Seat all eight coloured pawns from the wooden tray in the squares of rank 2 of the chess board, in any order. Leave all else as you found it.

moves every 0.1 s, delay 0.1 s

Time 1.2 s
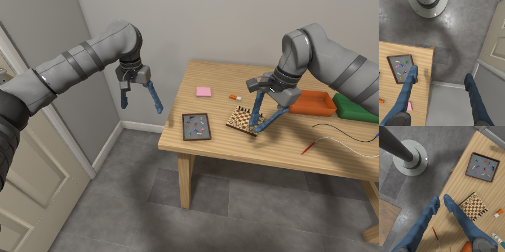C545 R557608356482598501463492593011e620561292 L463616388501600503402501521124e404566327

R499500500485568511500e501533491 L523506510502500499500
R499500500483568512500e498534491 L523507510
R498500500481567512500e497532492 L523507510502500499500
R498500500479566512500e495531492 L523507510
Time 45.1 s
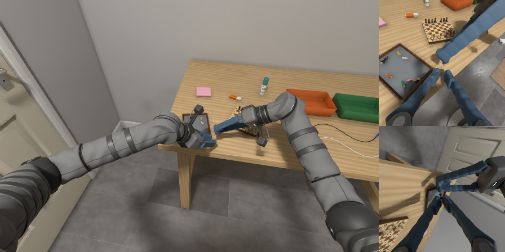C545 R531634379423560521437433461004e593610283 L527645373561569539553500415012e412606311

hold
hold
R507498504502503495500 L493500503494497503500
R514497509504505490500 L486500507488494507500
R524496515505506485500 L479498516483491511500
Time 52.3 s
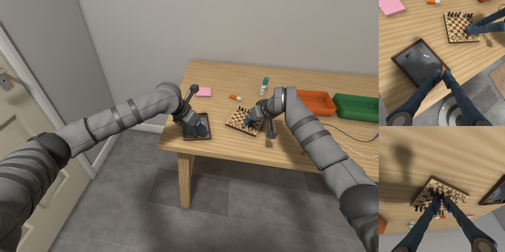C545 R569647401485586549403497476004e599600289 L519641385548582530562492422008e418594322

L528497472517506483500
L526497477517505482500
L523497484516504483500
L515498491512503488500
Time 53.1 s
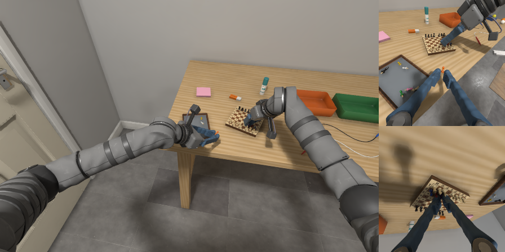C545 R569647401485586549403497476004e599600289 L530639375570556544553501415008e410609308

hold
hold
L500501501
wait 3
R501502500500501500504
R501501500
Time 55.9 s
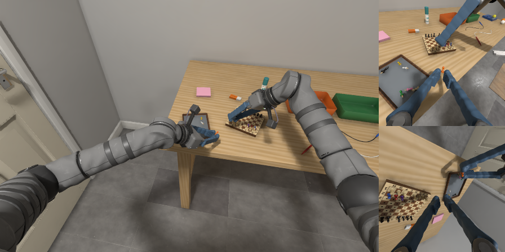C545 R546631391442577527420452464010e597596292 L530640375570556544553500415008e410609308

R462499479490490519500
R470501483491490518500
R482502489494493513500
hold
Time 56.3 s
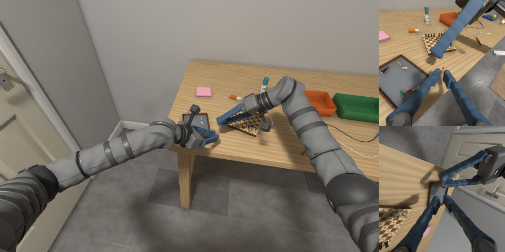C545 R534631385424564512437433462010e592597294 L530640375570556544553500415008e410609308

hold
hold
hold
R498506491501502501500
R496512483502504502500
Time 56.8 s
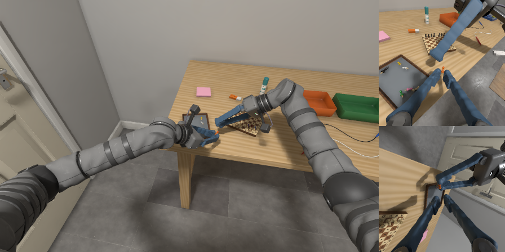C545 R533631384422561510440430462010e591597294 L530640375570556544553500415008e410609308

R495514482
R496510489502502501500
R496505496e496510494
R498503498
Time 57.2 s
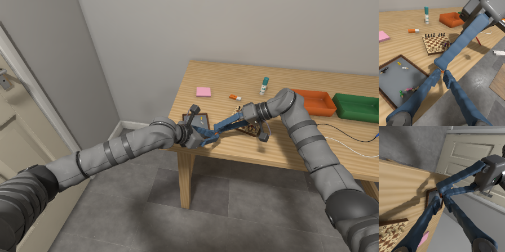C545 R531634379421560514440429463010e593605288 L530640375570556544553500415008e410609308

R499501499
hold
hold
R500500500500500500496
hold
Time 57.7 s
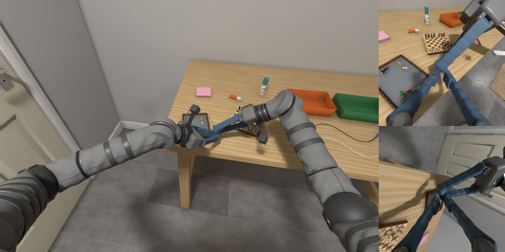C545 R531635379421560514440430462010e592606287 L530640375570556544553500415008e410609308

hold
hold
hold
hold
hold
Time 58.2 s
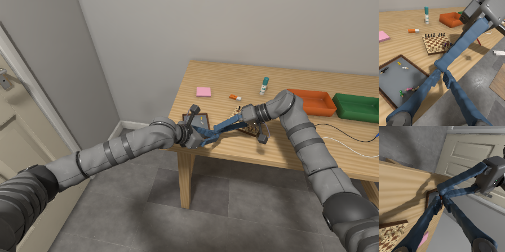C545 R531635379421560514440430462004e592606287 L530639375570556544553500415007e410609308

hold
L500501500500500500505
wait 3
R500500500
hold
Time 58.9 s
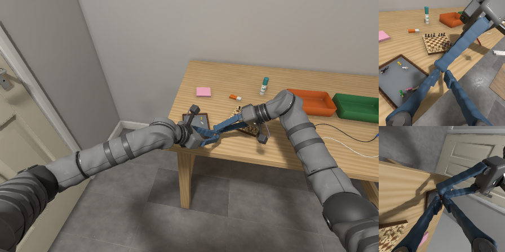C545 R530635379421560514440430462004e592606287 L530640375570555544553500415012e410609308

L496504497
L489514492
L485518490
hold
L494506497
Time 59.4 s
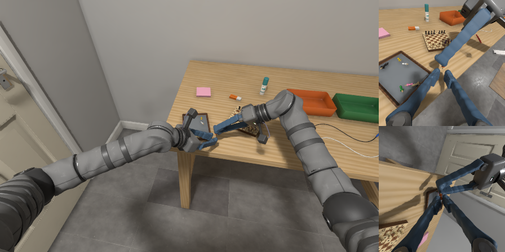C545 R530635379421560514440430462004e592606287 L528643373570556544553500415012e408609306

hold
hold
L500500500
R501500500 L500500500499499501500
R504498503501502497500 L496500501495495504500
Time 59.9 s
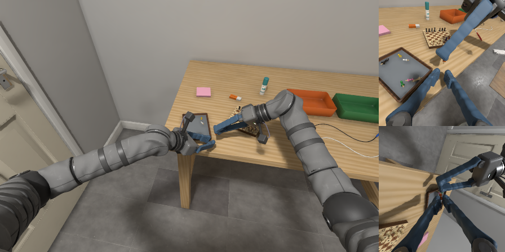C545 R531635379421560514440430462004e592606287 L526645372570555544553500415012e406610305

R509497506503503493500 L492500501491491509500
R514496511504505490500 L487499505488487512500
R519496514505505489500 L485498509487486514500
R522497516504505489500 L483498513487485514500
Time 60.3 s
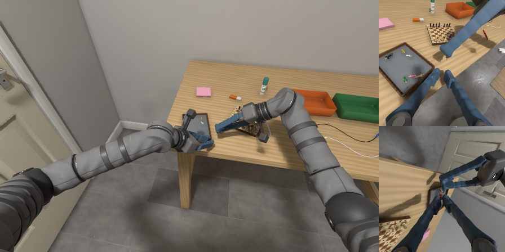C545 R533635380425564518435434462004e593606287 L524645373562564545560498420012e409609307

R524498517504505489500 L484498515487484515500
R524500517504505489500 L484498516487484515500
R524500517505505489500 L486498516487481513500
R524501517504505489500 L489499512484469503500e531496515
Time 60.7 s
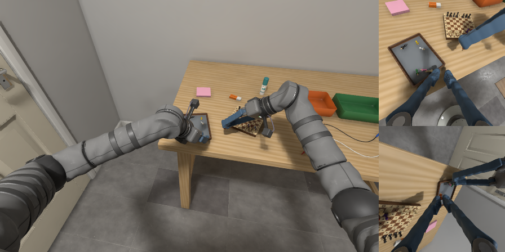C545 R541634386435572525425445464004e596603288 L519644378543579544574498432012e416604315

R524501516504506489500 L495500506480454492500
R524502517504506489500 L498501501479442484500
R524502517504505489500 L499501500480436482500
R524503517504505488500 L499501499482434481500
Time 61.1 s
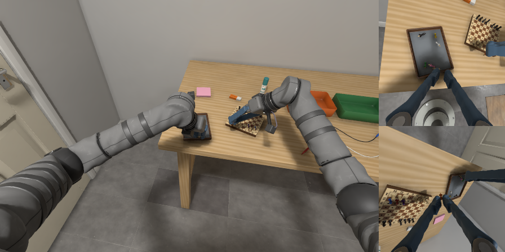C545 R549634391447578533416457466004e598600289 L516644381527588540595484473012e425604318

R524503516504505488500 L498500501484436483500e532511498
R524503516504505488500 L494500506488449493500
R523504516504505488500 L491499511491464504500
R523506517504505488500 L488500516493476512500
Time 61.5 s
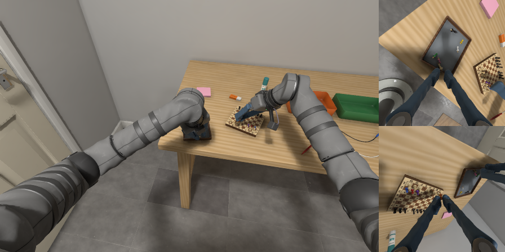C545 R556635396458582538410468469004e599597291 L516644381517591538586468539012e435608318

R522507516504505489500 L487500517494480515500
R519508513504505489500 L487502517494481516500
R514510509504505489500 L489504516495482516500
R508512505 L491506512496482516500
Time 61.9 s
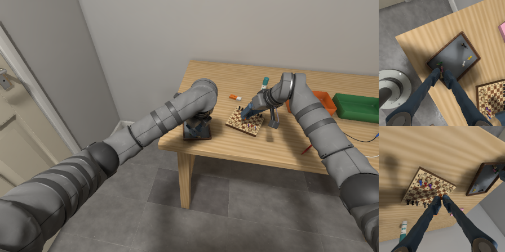C545 R564637402473586544405483474004e598595292 L511644386492595531571484568012e448602323

R503514502 L493507508497483516500
R501511500 L496505503498488512500
R500506500500500499500
L499501500
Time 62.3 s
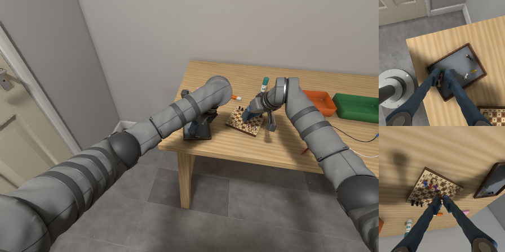C545 R566641403480586547403490476004e597597292 L509646390472593523559498581012e462596325

hold
hold
hold
R500505500 L499502500501496502500
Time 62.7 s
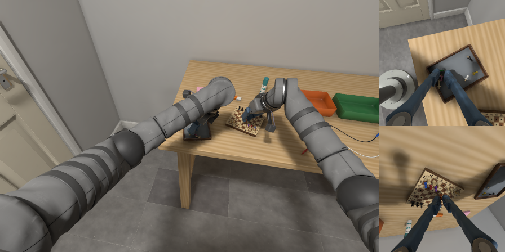C545 R566642403481586547403491476004e597597292 L508647390467592522557500582012e464596325

R500510500 L499503500502492504500
R500512500 L499505499503489506500
R500510500 L500505499504489506500
R499507500 L500508499503492504500
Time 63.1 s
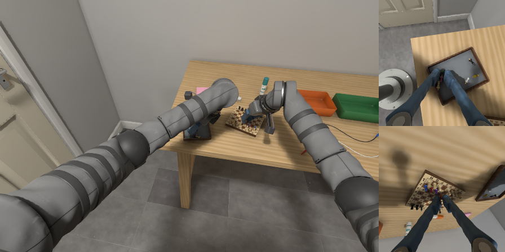C545 R566645403481586546403491476004e596597292 L508647390463590521551501586012e467595325

R499506500 L500509499
L500509499
L500507499
L500506500
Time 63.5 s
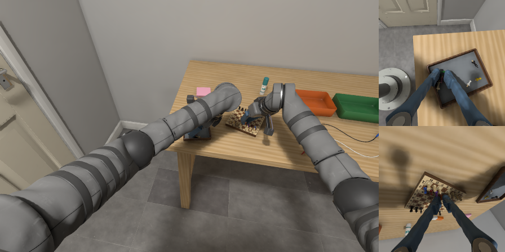C545 R566647403481586547403491476004e596598291 L508651389458588521545500590012e470594324

L499506501
L499505501
hold
hold
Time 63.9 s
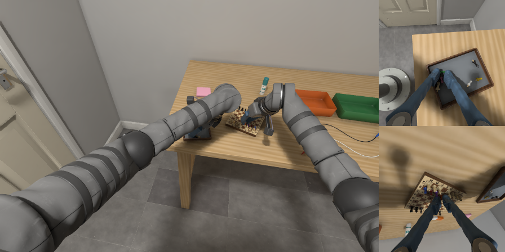C545 R566647403481586547403491476004e596598292 L508651390458588521545500589012e470595324

hold
L499504500500500500496
hold
hold
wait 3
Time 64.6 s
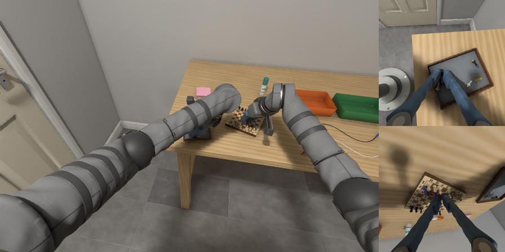C545 R566647403481586547403491476004e596598292 L508651390458588521545500589007e470595324

R500502500 L499495499
R500504500 L500480499
R500505500 L500472499
L501477500
hold
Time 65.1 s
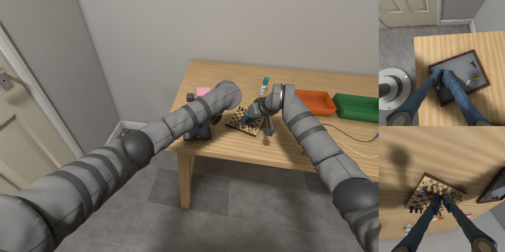C545 R566647403480586547403491476004e595599291 L508647389458588521545500589006e470594324

hold
hold
R500502500
hold
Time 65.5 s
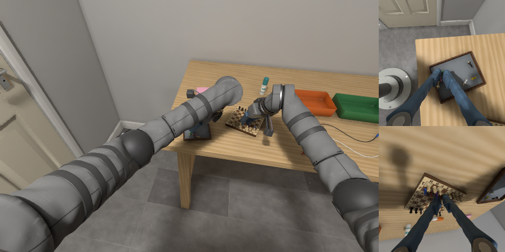C545 R566647403480586547403491476004e595599291 L508644389458588521545500589006e470594324

hold
hold
hold
hold
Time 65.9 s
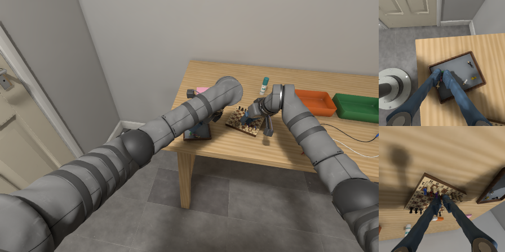C545 R566648403481586547403491476004e595599291 L508644389458588521545500589006e470594324

hold
R501501500 L500500500500500500506
R501500500500500500504
hold
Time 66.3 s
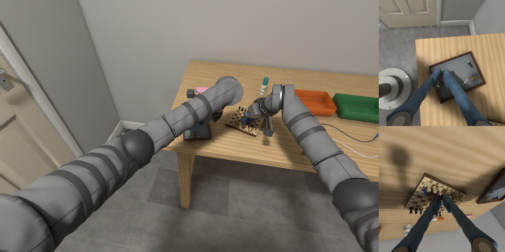C545 R566648403480586547403491476004e595599291 L508644389458588521545500589006e470594324

hold
hold
hold
L500500499500498500500
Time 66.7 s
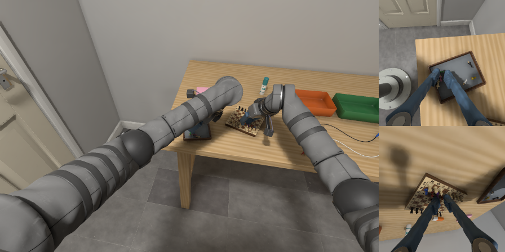C545 R566648403481586547403491476010e595599291 L508644389458588521545500589012e470594324

R500499501 L500500499500496499500
R500496502 L500501499499494498500
R499491503 L499501499499494498500
R499485505 L499502499499494498500
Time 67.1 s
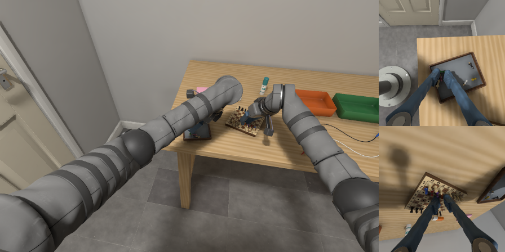C545 R566647404481586547403491476010e595598291 L508644389458589519541500591012e471594324

R498481505500500501500 L499501499500494498500
R496478503498498506500e506483508 L499502500500494498500
R494477498495495512500 L500502500500494498500
R492473493493492516500 L500502499500494499500
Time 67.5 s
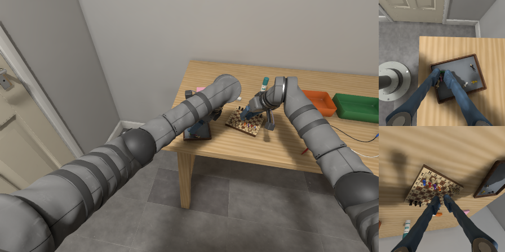C545 R565641405477586546404488475010e596595293 L508645389459590515534499594012e471593324

R488468488493491518500 L500501499499494499500
R485464486493491519500 L500502499499494499500
R483464484492491519500 L500502499499494498500
R482464483492491519500 L500502499500495498500
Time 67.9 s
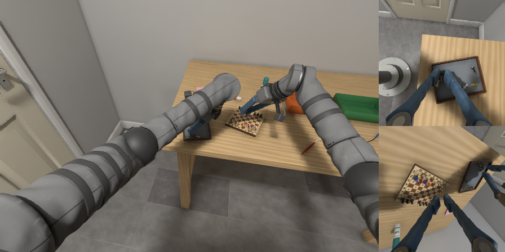C545 R561630401456582536411466468010e599589295 L508645389459591512527500596012e473592324

R480465482492491519500 L500502499500495498500
R479467480492491519500 L500502499500494499500
R478470480492490518500 L500502499499494499500
R478479480491490518500 L500501500499494499500
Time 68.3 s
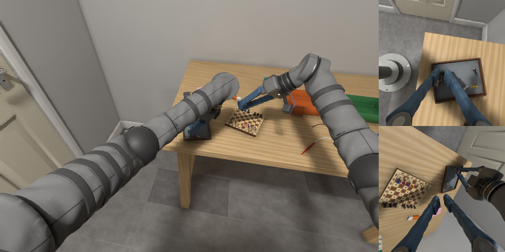C545 R555619395436573523425445464010e600585297 L508646388460591509521500598012e473591325

R481487484492491517500 L500501500499494499500
R487495489494493512500 L500501500500496499500
hold
hold
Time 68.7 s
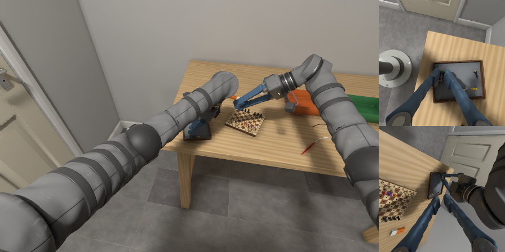C545 R549614390422562511439430462010e597582300 L508646388461592506515500599012e475590325

hold
hold
L500504501500499500500
L500508502500497500500
L500511502
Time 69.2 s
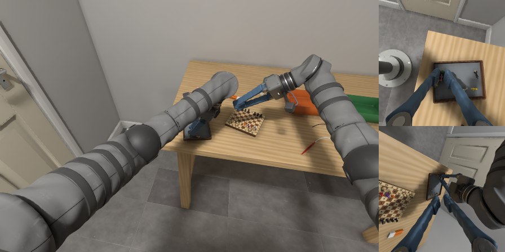C545 R548614390422562510440430462010e596581300 L508647388461592506515500599012e474590325

L500511502
L500509501
L501507500
L500506500
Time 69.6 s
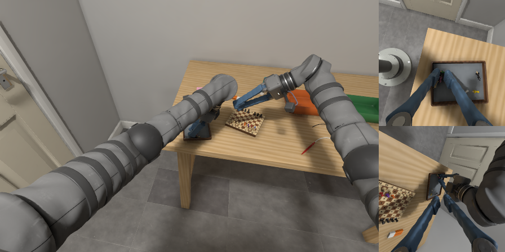C545 R548614390422562510440430462010e596581300 L508650389461592505512500599012e476589325

L500506500
L499505500
hold
hold
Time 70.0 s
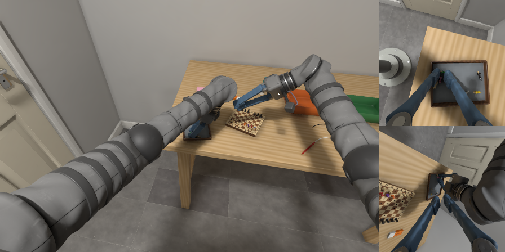C545 R548614390422562510440430462010e596581300 L508652389461592505512500599012e476589325

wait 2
L499504500500500500497
hold
L499504500500500500497
L499504500500500500504
hold
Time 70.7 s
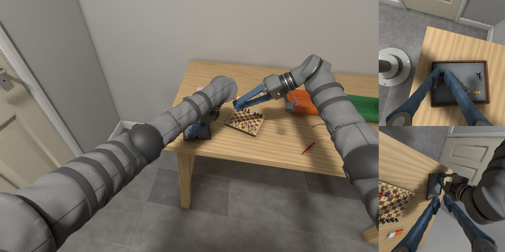C545 R548614390422562510440430462010e596581300 L508652389461592505513500599011e476589325

hold
L499501499
L499487499
L500474499
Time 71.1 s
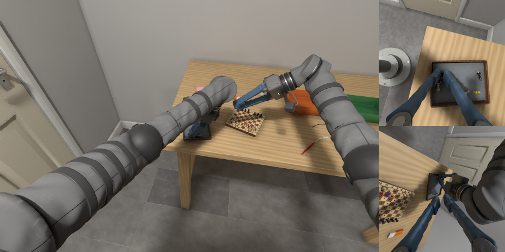C545 R548614390422562510440430462010e596581300 L508652389461592505513500599007e476589325

L500473500
L500483500
hold
hold
